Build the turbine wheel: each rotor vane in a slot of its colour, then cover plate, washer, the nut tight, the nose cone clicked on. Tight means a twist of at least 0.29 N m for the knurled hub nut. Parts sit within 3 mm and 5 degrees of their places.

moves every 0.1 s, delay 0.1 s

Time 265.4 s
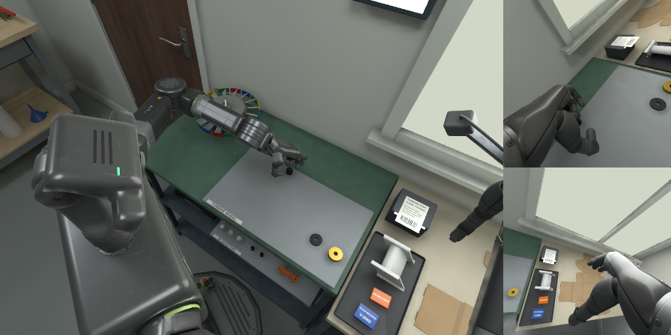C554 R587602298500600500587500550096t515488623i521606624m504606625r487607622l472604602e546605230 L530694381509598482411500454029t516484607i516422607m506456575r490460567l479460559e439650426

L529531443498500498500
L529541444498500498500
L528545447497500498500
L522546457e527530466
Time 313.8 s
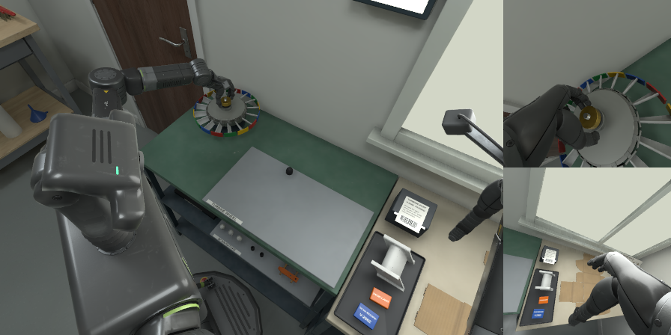C554 R587601298500600500587500550096t515488623i521606624m504606625r487607622l472604602e546605230 L469705486500600500452500413052t514487624i524420625m506420625r490460564l479461559e391640425

L501498500500450500500e533504508
L501499500500448501500
L500498500500447501500
L500499499500447501500e551505504
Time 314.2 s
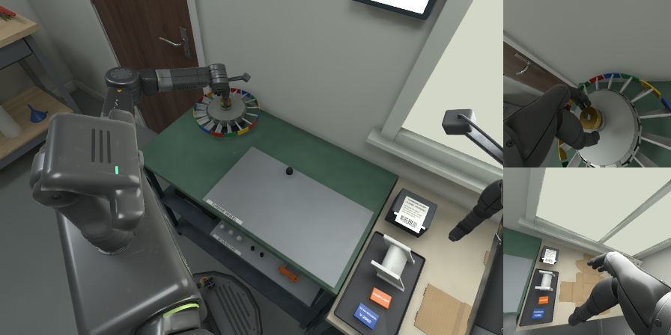C554 R587601298500600500587500550096t515488623i521606624m504606625r487607622l472604602e546605230 L470704486501600500519500402052t514487624i524420625m506420625r490460566l479461559e403642428

L500499498500447501500
L500498499500448501500
L499499498499450501500t501498500i500501500m500501500
L499499497499461500500t501495500i500505500m500505500
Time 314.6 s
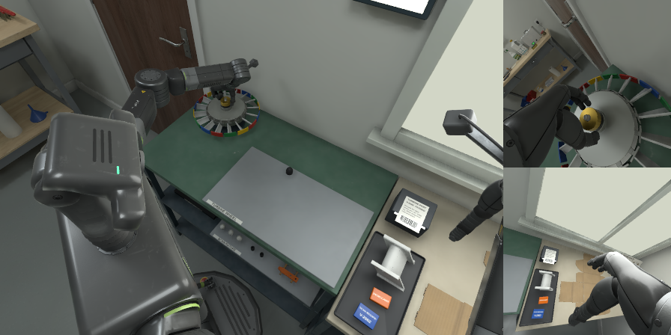C554 R587602298500600500587500550096t515488623i521606624m504606625r487607622l472604602e546605230 L470704487500600501581500442052t514487624i524420625m506420625r490460566l479461559e424644429

L499499497499475500500
L499499498500488500500t500495500i500505500m500505500
Lt500496500i499500500m500505500
Li500499500m500501500
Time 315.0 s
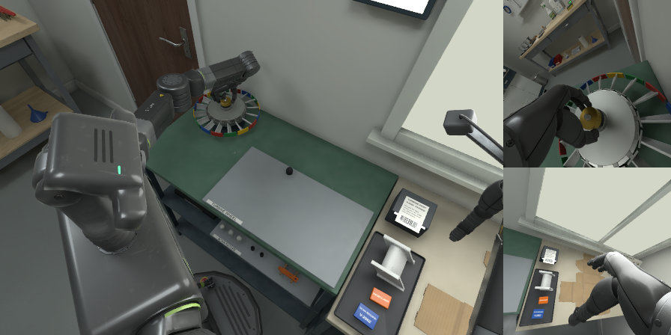C554 R587602298500600500587500550096t515488623i521606624m504606625r487607622l472604602e546605230 L470704486500600500598500479043t515482624i524424625m506424625r490460566l479461559e438646426

Lt500496500i500503500m500502500
L500499499500504500500t500489498i500507499m500505498r500500497l500499498
L500499499500511500500t501483496i499510498m500509497l501500497
L500499499500526500500r500500497l501500497e468494507
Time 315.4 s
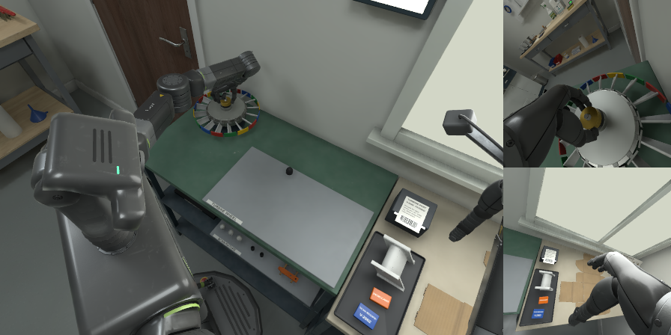C554 R587601298500600500587500550096t515488623i521606624m504606625r487607622l472604602e546605230 L470704486500600500597500477040t515480624i524425625m506425625r490460565l479461559e438646426

L499498499500541500500t501483496i499511498m500510497r500500497l501499498
L499498499500549500500r500500497l501500498
L499499499500551500500r500500497l500500498
L500499499500551500500i499510499r500500497l500500498
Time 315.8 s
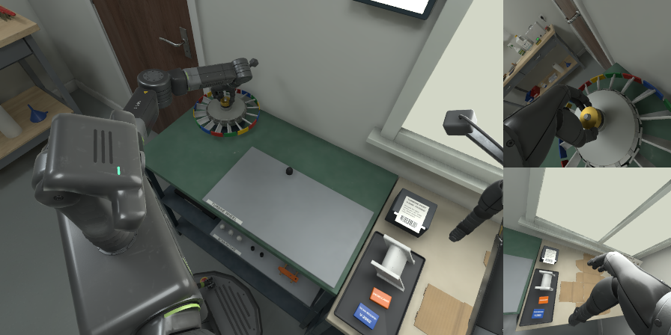C554 R587601298500600500587500550096t515488623i521606624m504606625r487607622l472604602e546605230 L470705486500600500573500431038t515479624i524426625m506426625r490460561l479460555e421644429

L500498499500552500500
L500499498500553499500m500509498r500499498l500499498
L500499498499551499500
L500499498500548500500
